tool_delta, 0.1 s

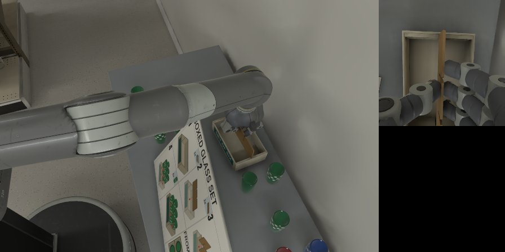R 151 865 550, 3 98 20, 93 -10 36, 0, tips 0 -11 175, 30 9 177, 0 9 178, -30 9 177. Camera 964, -1 84 54, 100 2 0

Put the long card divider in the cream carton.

R499500499500500500501t500525487i500486494m500485493r500486494
